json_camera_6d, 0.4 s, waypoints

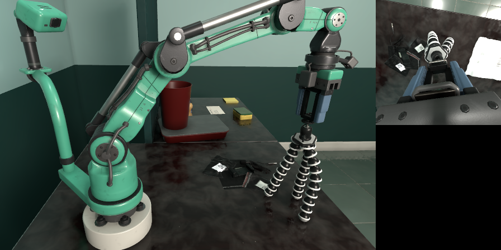R 257 -25 495, 0 92 39, 38 36 -85, 37. Camera 416, 2 -92 -39
{"arm": {"position": [0.257, -0.025, 0.495], "rotation": [0.925, -0.147, 0.349, 0.379, 0.359, -0.853], "gripper": 0.037}}

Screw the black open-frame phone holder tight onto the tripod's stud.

{"arm": {"position": [0.257, -0.026, 0.495], "rotation": [0.926, -0.147, 0.349, 0.378, 0.359, -0.853], "gripper": 0.056}}
